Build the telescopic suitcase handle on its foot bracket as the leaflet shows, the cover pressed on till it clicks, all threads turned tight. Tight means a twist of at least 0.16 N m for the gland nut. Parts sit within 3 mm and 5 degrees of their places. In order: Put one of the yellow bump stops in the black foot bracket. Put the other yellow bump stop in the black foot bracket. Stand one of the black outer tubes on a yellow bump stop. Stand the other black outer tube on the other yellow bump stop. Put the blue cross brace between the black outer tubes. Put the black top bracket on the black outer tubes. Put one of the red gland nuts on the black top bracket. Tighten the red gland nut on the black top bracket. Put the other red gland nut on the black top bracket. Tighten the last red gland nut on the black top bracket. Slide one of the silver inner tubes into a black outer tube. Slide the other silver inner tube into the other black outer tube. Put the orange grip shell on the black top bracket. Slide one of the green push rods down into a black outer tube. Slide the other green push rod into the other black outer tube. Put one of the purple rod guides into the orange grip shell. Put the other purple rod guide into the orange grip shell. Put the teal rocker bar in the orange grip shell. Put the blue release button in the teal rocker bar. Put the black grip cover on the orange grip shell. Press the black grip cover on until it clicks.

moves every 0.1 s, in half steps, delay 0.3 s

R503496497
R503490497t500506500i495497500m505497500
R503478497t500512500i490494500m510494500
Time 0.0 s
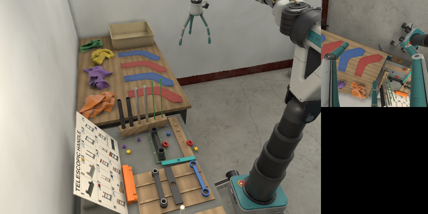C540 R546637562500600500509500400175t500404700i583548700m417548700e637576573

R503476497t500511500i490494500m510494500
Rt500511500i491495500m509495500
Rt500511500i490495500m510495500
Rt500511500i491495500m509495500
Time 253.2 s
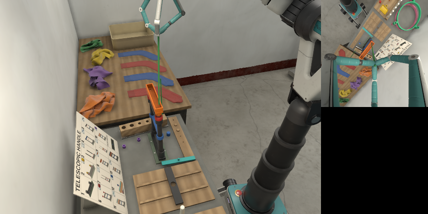C540 R496577425490599496408489461001t500494666i507504667m493504667e551527503

R503504497
hold
hold
hold
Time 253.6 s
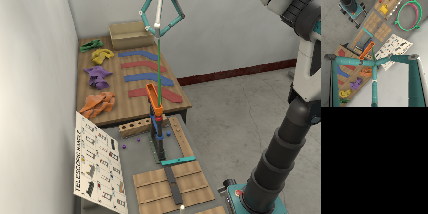C540 R497579425490599496408489461001t500494666i507504667m494504667e550528504

R505506496
R505516493
R505518493
R503514495
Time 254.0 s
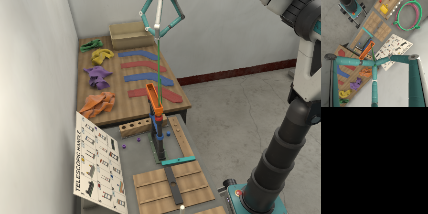C540 R496580425490599496408489461001t500495666i507504667m494504667e550528504

R503510495i490496494m509496494
R503508497
R503508497
R503506497
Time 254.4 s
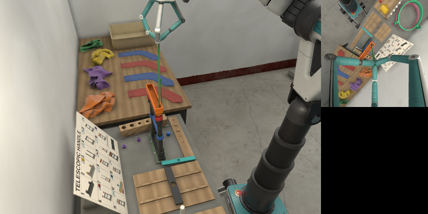C540 R497583425490599496408489461001t500495666i507504667m494504667e550530504

R503506497
hold
hold
hold
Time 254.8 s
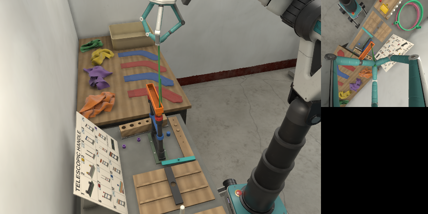C540 R497584425490599496408489461001t500495666i506504666m494504666e550530504

hold
hold
R503498497
R503494497
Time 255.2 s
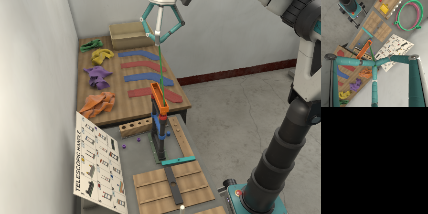C540 R497584425490599496408489461001t500495666i506505666m494505666e550531504

R503490497
R503488497
hold
hold
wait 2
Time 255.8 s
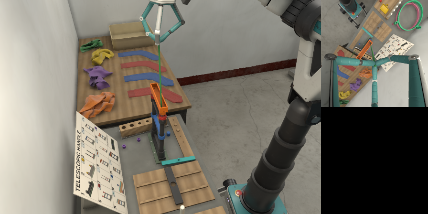C540 R497583425490599496408489461001t500495666i506505666m494505666e550530504

hold
hold
hold
hold
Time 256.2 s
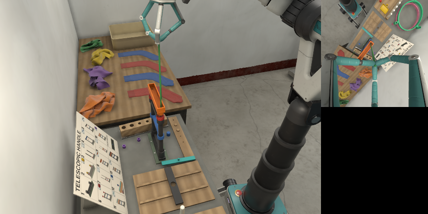C540 R497583425490599496408489461001t500495666i506505666m494505666e550530504

hold
R501498494
R497498493
hold
R496498495
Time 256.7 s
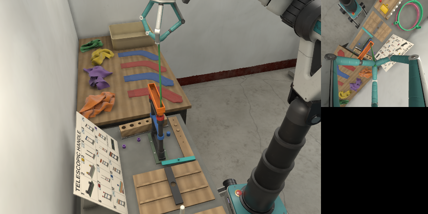C540 R497583425490599496408489461001t500495666i506505666m494504666e550530504

R500500497
R502504499
R503506497
R503508497
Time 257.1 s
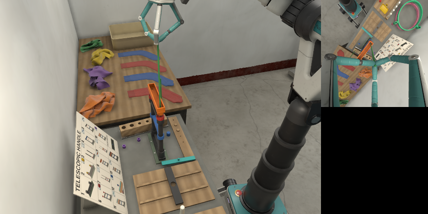C540 R496583424490599496408489461001t500495666i506505666m494504666e549530503

hold
hold
hold
hold
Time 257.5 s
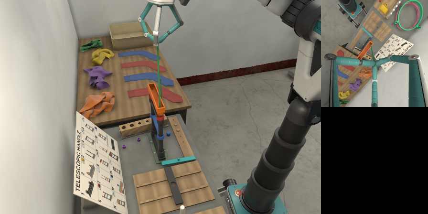C540 R496584424490599496408489461001t500495666i506505666m494504666e549531503

hold
R503508500
R504518502
R504526502497500500500
R505528503e504514517
R505530503
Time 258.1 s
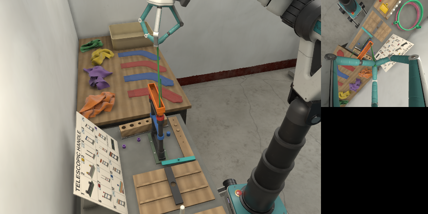C540 R496585424490599496408489461001t500495666i506505666m494504666e549531504

R504534502498500501500
R503548500
R502566499
R503586497
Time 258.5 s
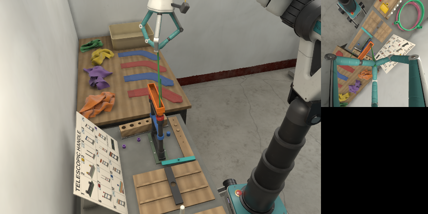C540 R496591425490599495408489462001t500495666i506505666m494504666e549533506

R503596497e494544515
R503600497e494542512
R503602497
R503602497
